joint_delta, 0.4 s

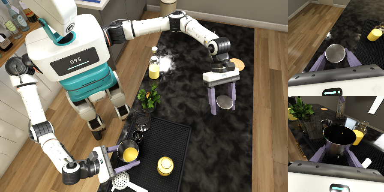R joints 56 8 -31 63 -97 79 -58, 591 59 51, 4 86 -50, 100 -5 0, 74. L joints 107 70 -92 76 -83 64 -6, 627 474 170, 65 -15 -75, -22 -98 0, 71. Torso joints 404. Camera 777 64 834, -47 19 -86, 45 89 -5

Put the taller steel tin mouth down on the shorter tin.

R500500500499500500500482 L561429551459540613460482
